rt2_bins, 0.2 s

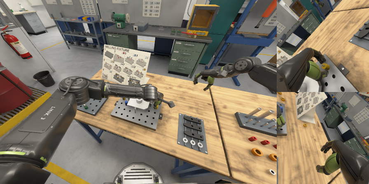R 541 -402 166, 0 0 -100, 91 42 0, 52, tips 15 13 124, 23 80 125, 6 81 126, -10 40 66, -21 39 60. L 473 -132 57, 0 1 -100, -82 57 1, 30, tips 14 -24 124, 24 -69 125, 6 -69 125, -10 -40 64, -21 -39 57. Base. Head -1 46. Camera 104 -5 570, 69 -1 -72, -2 -100 0

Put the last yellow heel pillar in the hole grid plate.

0 128 128 128 128 128 128 117 128 128 128 128 128 128 128 128 128 128 128 128 128 128 128 128 130 144 130 128 129 176 128 128 128 128 128 128 128 128 128 128 128 129 128 128 128 128 128 128 128 128
